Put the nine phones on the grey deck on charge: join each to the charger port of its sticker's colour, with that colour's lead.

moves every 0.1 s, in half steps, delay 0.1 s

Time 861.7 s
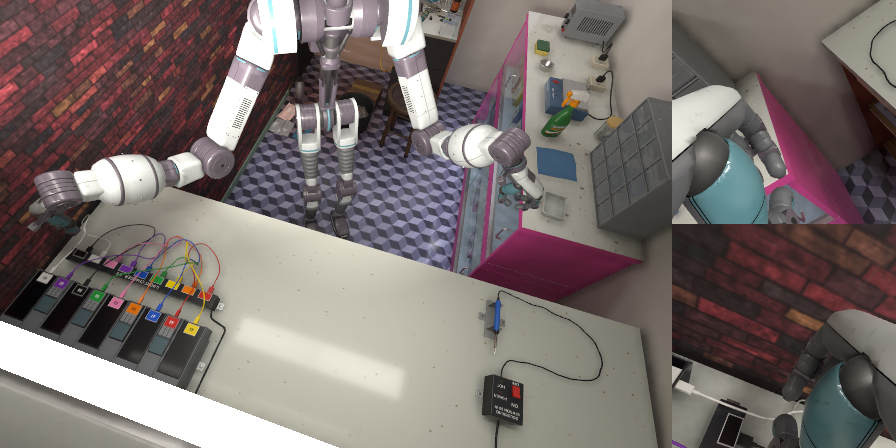C560 R299739376497600491408501540007t524537633i527575635m509554592e401729448 L655727402500600500405500530003t524459633i527425635m509445593e606745495

R450548438t500504500
R455556455t500502500
R463556469t500505498i501495498m500500498
R475548480t500502500i500501500m500501500
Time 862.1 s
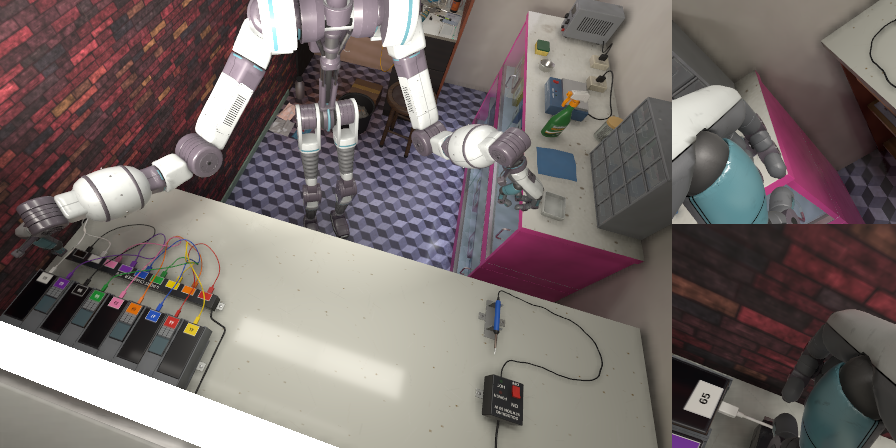C560 R289749364497600491409501541005t524539633i527575636m509554593e395718440 L655728402500600500405500530003t524459633i527425635m509445593e606745495

R483534486i500501500
R491520492m500500501
R498506499500500500500
hold
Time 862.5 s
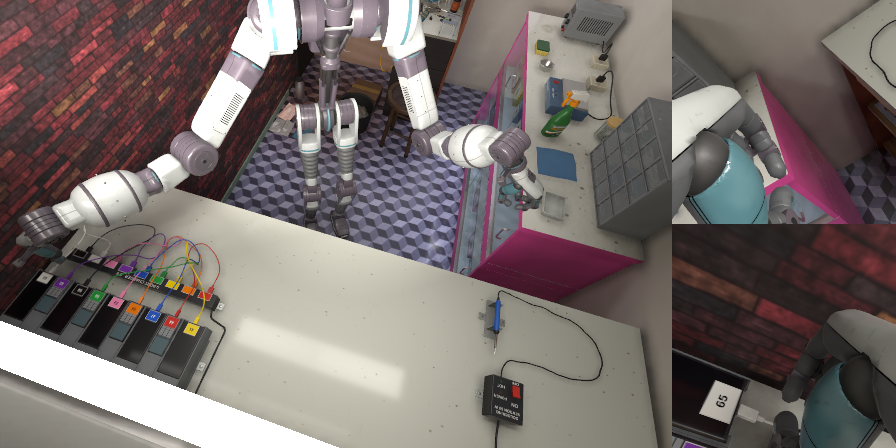C560 R286756361496599490409501541003t524541633i527575635m509555593e392714439 L655727402500600500405500530003t524459633i527425635m509445593e606745495

hold
R497516497
R496528493
R496534495
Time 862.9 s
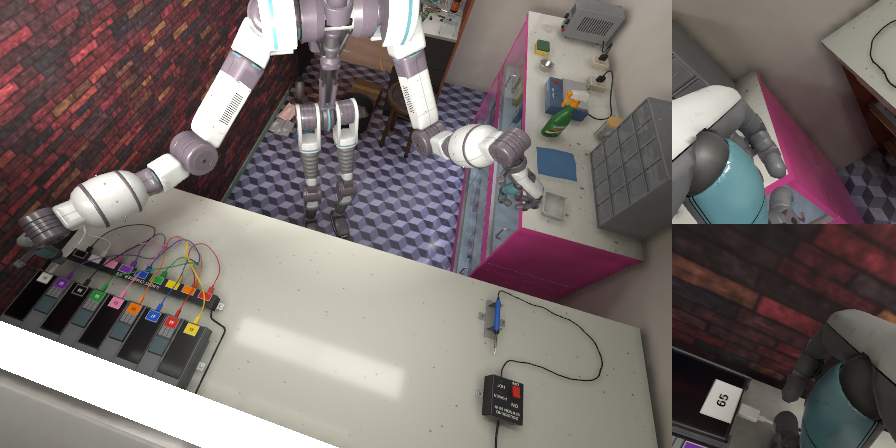C560 R286757361497600491409501541003t524541633i527575635m509554593e392714439 L655727402500600500405500530003t524459633i527425635m509445593e606745495

R497534497
R499530498
R500522500
R500512500
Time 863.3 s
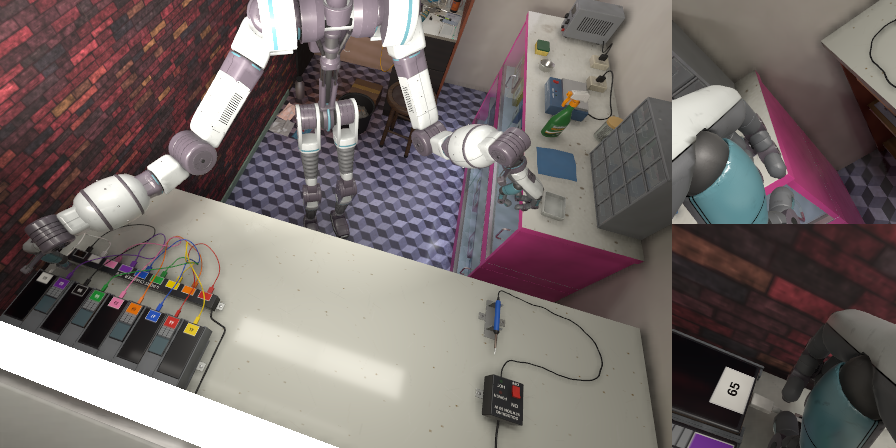C560 R286764360497600491409501541003t524541633i527575635m509554593e391713439 L655727402500600500405500530003t524459633i527425635m509445593e606745495

hold
hold
Rt500502500i500499500
Rt500505500i501495500
Rt500505500
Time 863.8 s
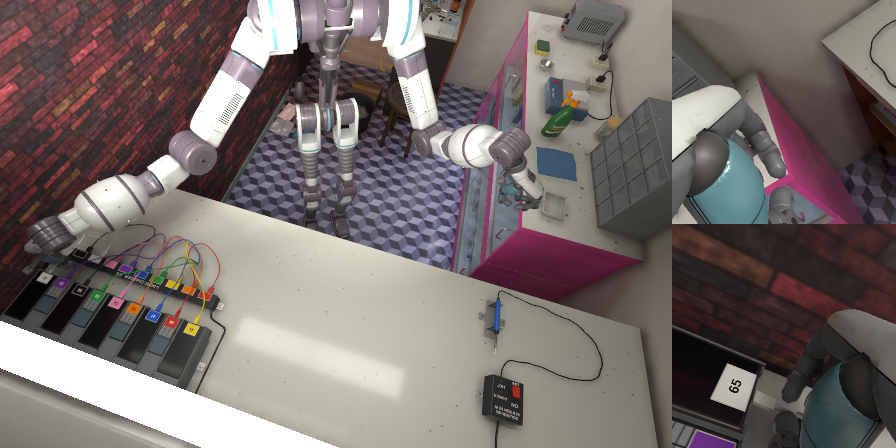C560 R286765360496599491409501541001t524542633i527574635m509554593e391714439 L655727402500600500405500530003t524459633i527425635m509445593e606745495

Rt500504500i501495500
Rt500504500i500495500
Ri500495500
Rt500504500i500495500
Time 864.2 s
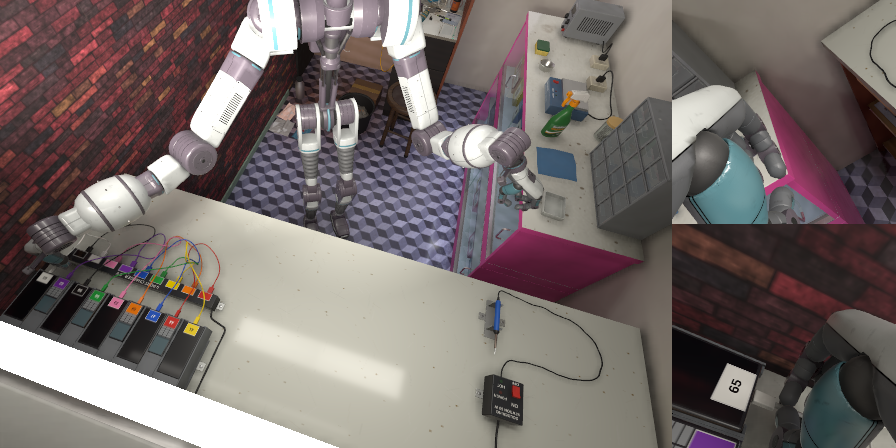C560 R286765360496599491409501541000t524548634i528567636m509554593e391714439 L655727402500600500405500530003t524459633i527425635m509445593e606745495

R500496500t500504500i501495499
R500492500t500501499i500499499
R501494496t500506496i501494496m500500498
R500500492t501512493i502489493m500499496
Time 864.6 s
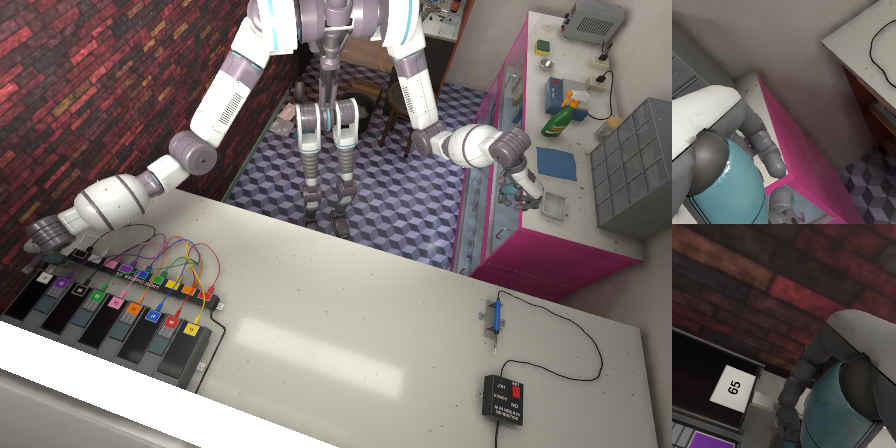C560 R286764360496599491409501541000t524548634i527566636m509554593e391714439 L655727402500600500405500530003t524459633i527425635m509445593e606745495

R499502490t502515491i503485491
R499502490m500500496
R498500488m500500496
R500500485t502514492m500500496
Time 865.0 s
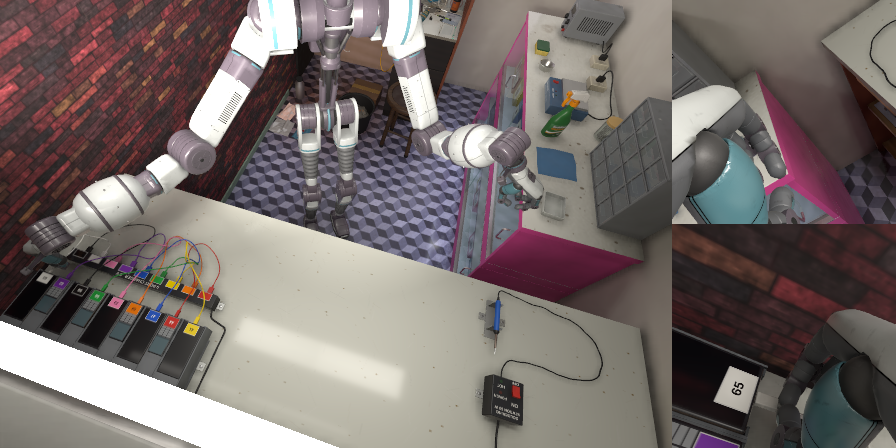C560 R285764359496599491409501541000t524549634i528565635m509554587e391712438 L655727402500600500405500530003t524459633i527425635m509445593e606745495

Rm500500496
R498502488m500500496
Rm500500496
Rm500500496
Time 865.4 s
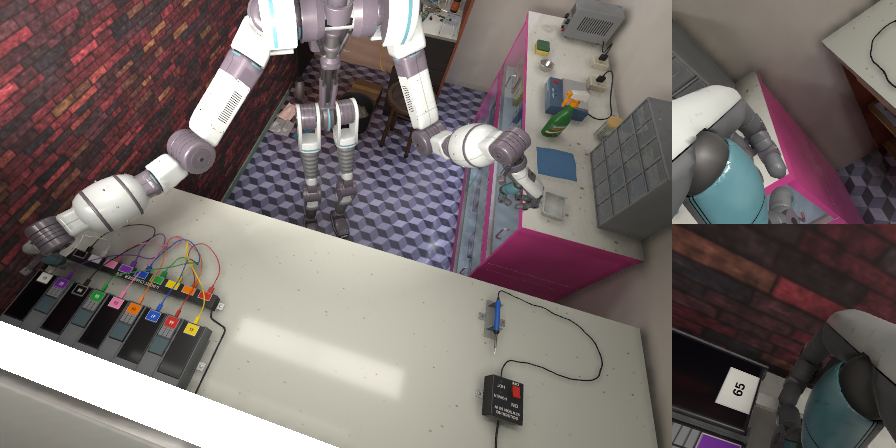C560 R285764359496599490409501541000t524549634i528565636m509554583e391711438 L655727402500600500405500530003t524459633i527425635m509445593e606745495

Rm500501497
R501502496
R501500504i502487492m500501499
Rt501509494i501492494m500500503
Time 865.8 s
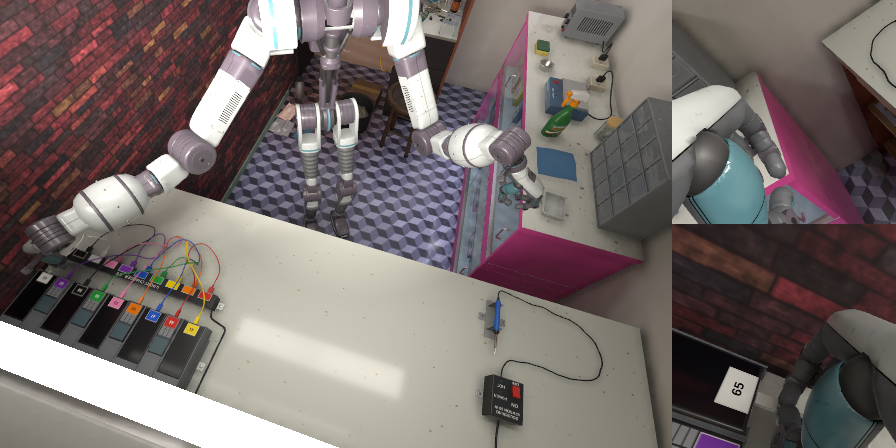C560 R286764359496599490409501541000t524549634i528565636m509555579e391712438 L655727402500600500405500530003t524459633i527425635m509445593e606745495

Rt500500498i499502498m500500507
R499500498t500493500i498509500m500500507
Rt501492500i499509500m500500507
Ri499508501m500500503
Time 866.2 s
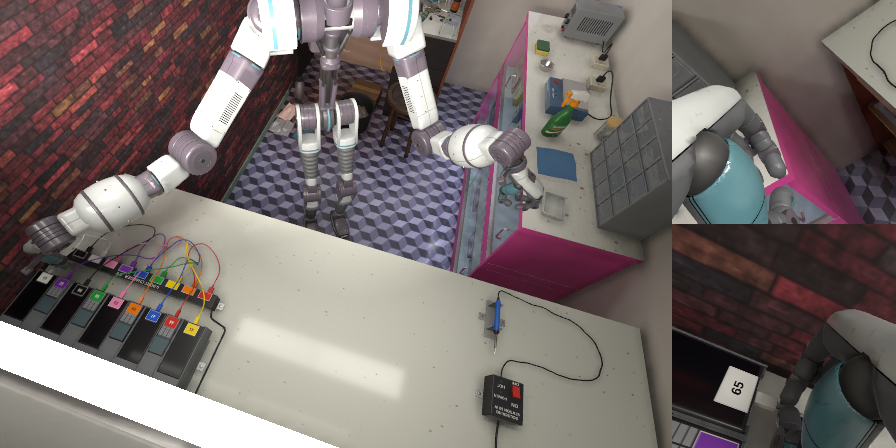C560 R286764359496599490409501541000t524546633i527571635m509555586e391713439 L655727402500600500405500530003t524459633i527425635m509445593e606745495

Rt500497500i499503500m500500506
hold
R501496502t500501500i500499500
R507478508t500501500
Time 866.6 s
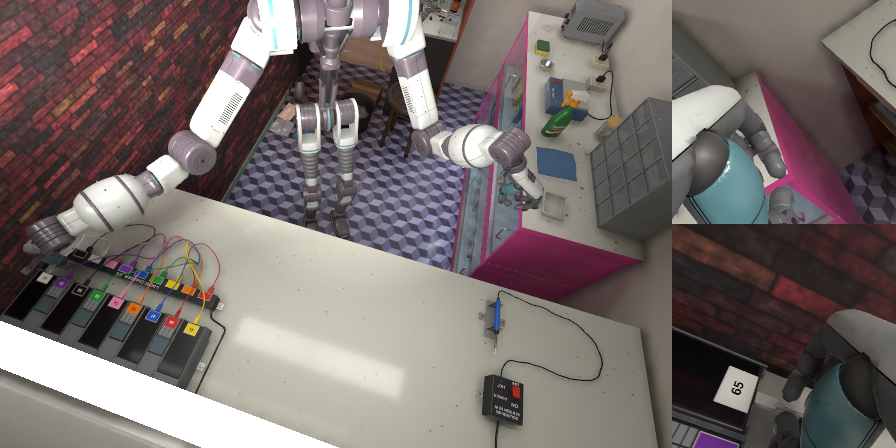C560 R286764359496599491409501541004t524541633i526576635m509554592e391713439 L655728402500600500405500530003t524459633i527425635m509445593e606745495

R516456518
R536440541
R558436566500500500500t500498500i500502500
R574440586t500494500i499505500
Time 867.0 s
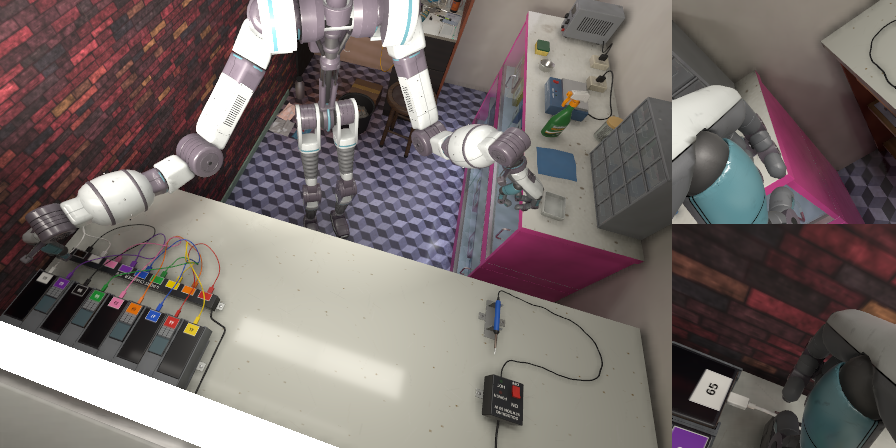C560 R291754366496599490409500541002t524542633i527575635m509555593e395719442 L655727401500600500405500530003t524459633i527425635m509445593e606745495

R583444594t500491501i499508500
R586448597t500489502i499510500
R584450598t500489502i499511500e542560556
R581452592t500489502i499510501e546548540
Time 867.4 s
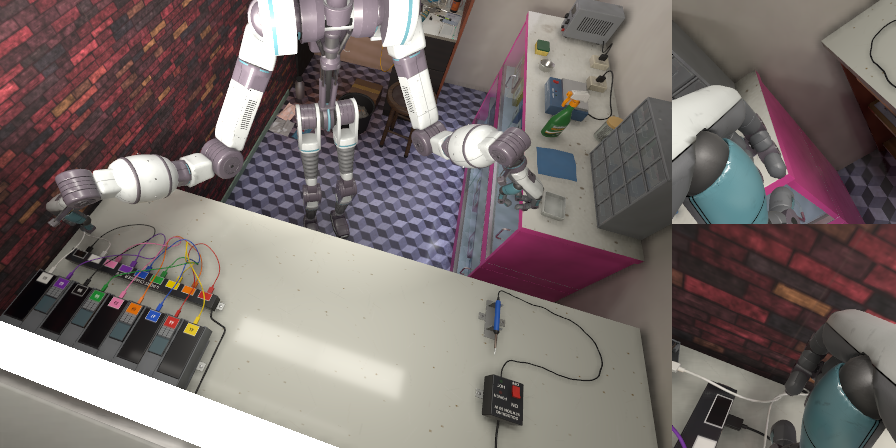C560 R308742386495599489409500541018t524531634i525585635m509555593e407736453 L655727402500600500405500530003t524459633i527425635m509445593e606745495

R574456584t500493500e577532499
R563462571i499503501e593514468
R553470557e588502460
R539480545e570496464
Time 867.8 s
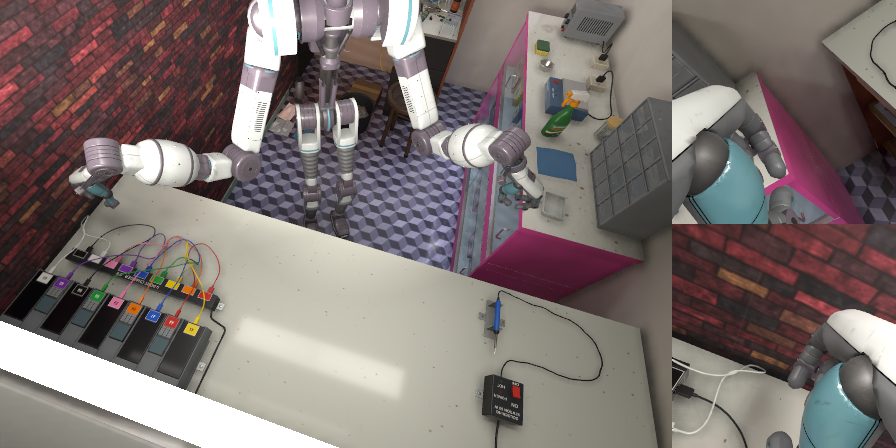C560 R324732405496599489409501540030t524523635i524593637m509555593e426744454 L655728402500600500405500530003t524459633i527425635m509445593e606745495

R526486532e553494467
R514492517e529494479
R504498505
hold
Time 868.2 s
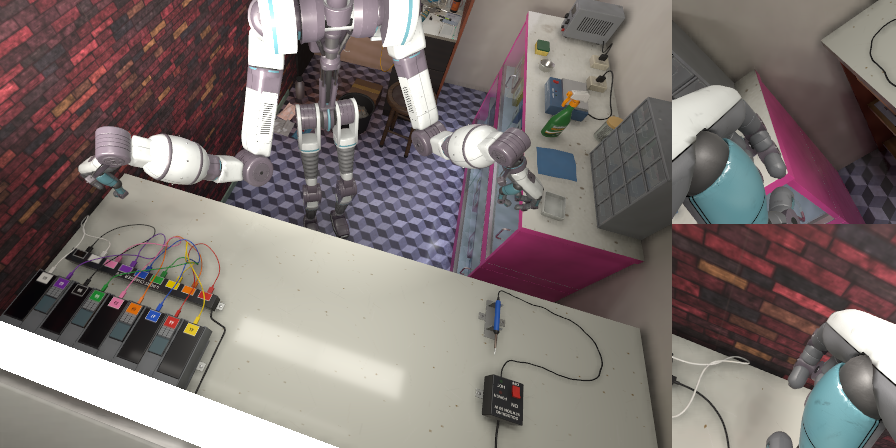C560 R327730409496599490409501541031t524523635i524593637m509555593e434744450 L655728402500600500405500530003t524459633i527425635m509445593e606746495

hold
hold
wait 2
R502498499
hold
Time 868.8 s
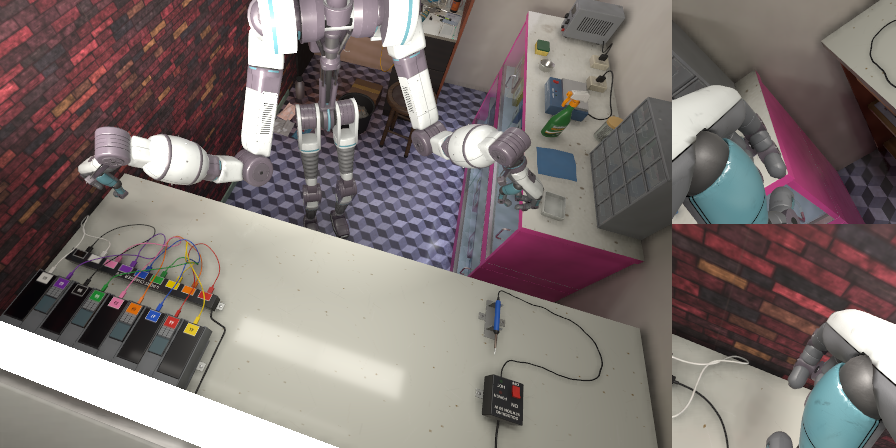C560 R327730409496599491409500541031t524523635i524593637m509555593e434743450 L655727402500600500405500530003t524459633i527425635m509445593e606745495

hold
hold
hold
hold
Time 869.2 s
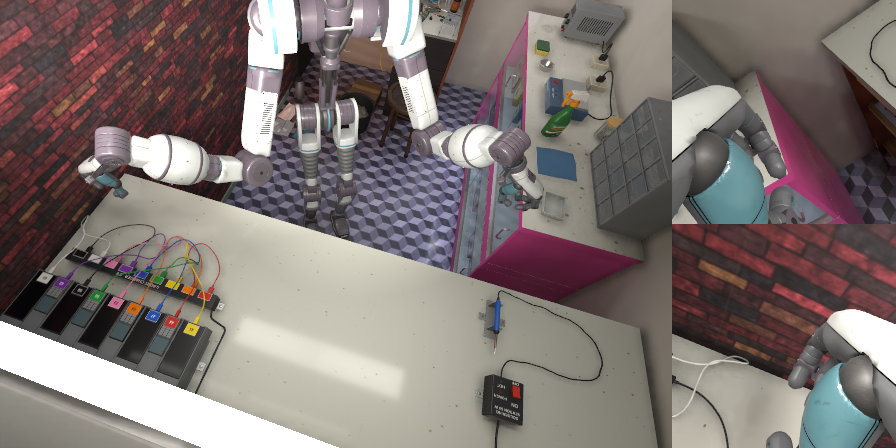C560 R327730409496599491409500541031t524523635i524593637m509555593e434743450 L655727402500600500405500530003t524459633i527425635m509445593e606745495

hold
hold
hold
hold
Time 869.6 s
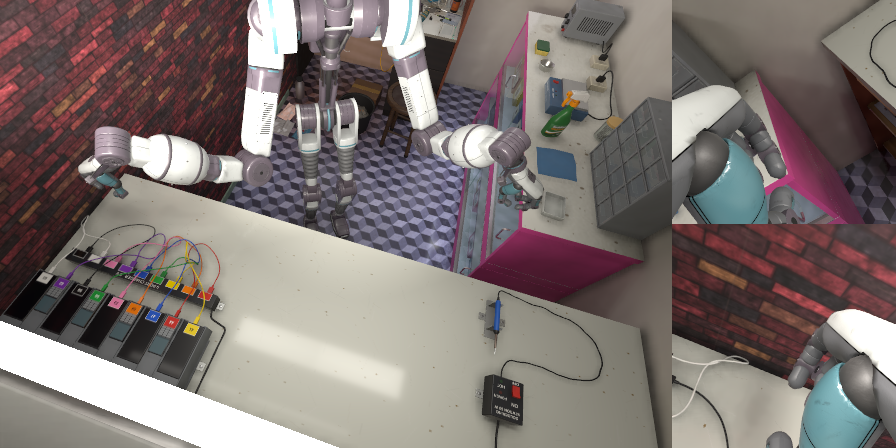C560 R327730409496599491409500541031t524523635i524593637m509555593e434743449 L655727402500600500405500530003t524459633i527425635m509445593e606745495

done
